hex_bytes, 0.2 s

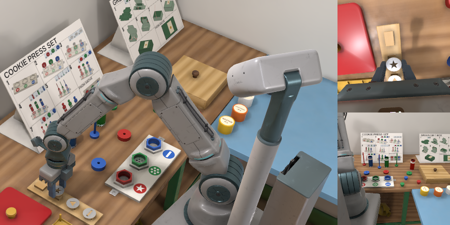R -163 1325 1125, 0 100 0, 52 0 85, 39. Base. Camera 1367, 9 65 75, 99 -13 0

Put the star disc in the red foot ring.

7448D86C1800800800BAD800800800
